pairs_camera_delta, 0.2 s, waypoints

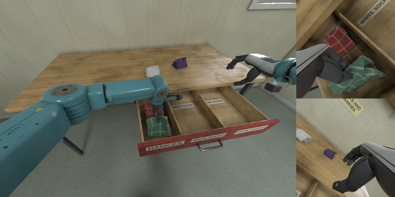R 359 -99 445, -8 26 96, -15 -96 25, 59, tips 15 10 124, 21 84 125, 4 84 125. L 54 108 564, 8 95 31, 15 30 -94, 0, tips 14 -38 125, 22 -52 126, 3 -53 126. Base. Head 0 45. Camera 1227, 0 -71 -71

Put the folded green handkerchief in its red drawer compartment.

R: position x=+0 y=+0 z=+0 grip=+1 thumb thumb_x=+0 thumb_y=+0 thumb_z=+0 index index_x=+0 index_y=+0 index_z=+0 middle middle_x=+0 middle_y=+1 middle_z=+0 | L: position x=-2 y=-2 z=+12 rotation rx=-1.0 ry=+0.3 rz=-0.3 thumb thumb_x=+7 thumb_y=-40 thumb_z=-22 index index_x=-4 index_y=+26 index_z=-14 middle middle_x=+2 middle_y=+14 middle_z=-8 | base forward=+0 left=+0 turn_left=+0.0
